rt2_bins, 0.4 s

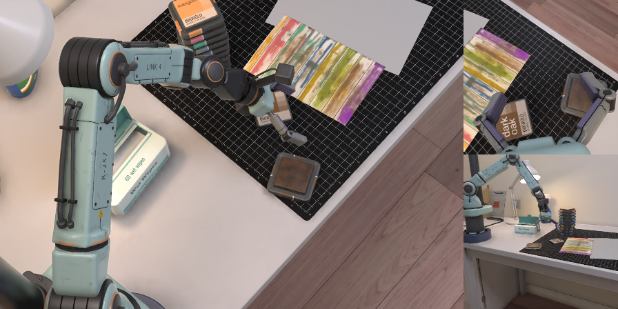R 456 9 84, 42 -55 -72, -68 -72 14, 92. Camera -14 -315 1170, 29 31 -91, 62 -78 -7

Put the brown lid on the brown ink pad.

0 128 169 117 141 113 139 0
